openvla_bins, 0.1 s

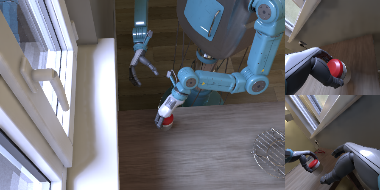R 21 -74 1375, 57 81 -16, -81 51 -29, 79, tips 15 0 125, 21 93 126, 4 95 125. L 94 97 1315, 0 51 86, 64 -66 40, 63, tips 15 -6 125, 21 -84 125, 4 -84 125. Camera 2154, 0 -51 -86

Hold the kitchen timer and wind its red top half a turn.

130 141 127 120 135 131 212 128 124 127 128 132 128 128 129 128 125 117 125 129 118 112 129 128 128 128 128 128 128 128 128 128
